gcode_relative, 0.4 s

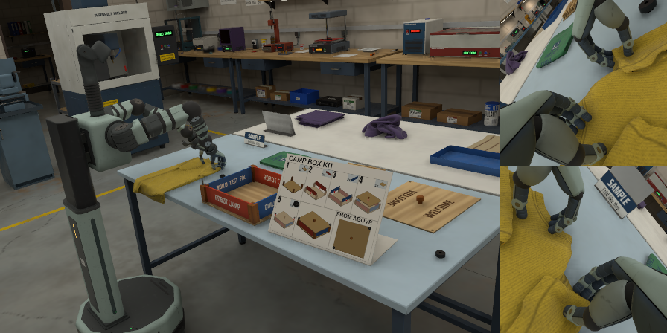R 581 -88 814, -9 9 -99, 98 18 -7, 18, tips 13 23 105, 18 53 105, 3 54 105, -11 54 102. L 608 34 814, -7 -7 -99, -71 71 0, 32, tips 13 -17 104, 18 -62 105, 3 -61 105, -11 -62 102. Base. Camera -663 -1948 1613, 58 74 -34, 76 -64 -10

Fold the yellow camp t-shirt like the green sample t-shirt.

T1 G91 G1 X-2.5 Y-0.6 Z0.3 A0.0 B0.0 C0.0 S3.7
T1 M100 (thumb) 0.2 5.7 0.4
T1 M100 (index) 0.0 -5.9 0.2
T1 M100 (middle) 0.0 -6.0 0.3
T1 M100 (ring) 0.0 -5.3 0.1
T2 G91 G1 X0.0 Y0.0 Z0.0 A0.0 B0.0 C0.0 S33.2
T2 M100 (middle) 1.3 -0.1 0.9
